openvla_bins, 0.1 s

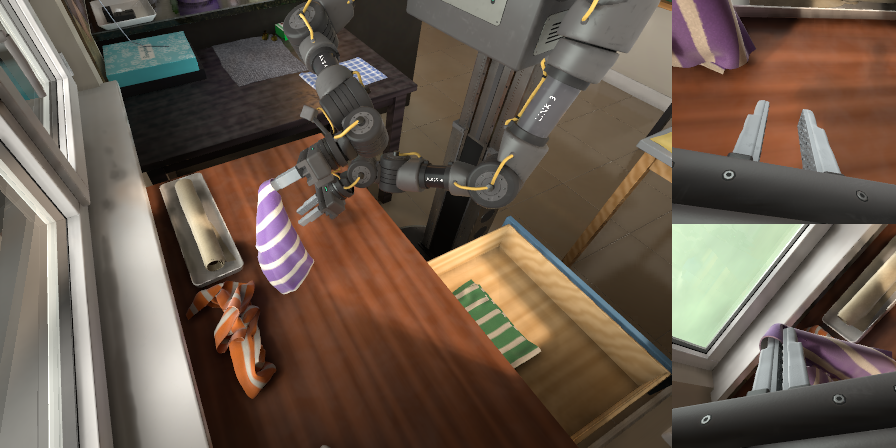R -124 -73 731, -87 46 17, -2 -38 92, 2. L -89 -21 1004, -74 53 40, -18 -74 65, 30. Camera 1606, -1 -65 -76

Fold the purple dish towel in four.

128 128 128 128 128 128 0 128 128 128 128 128 128 69
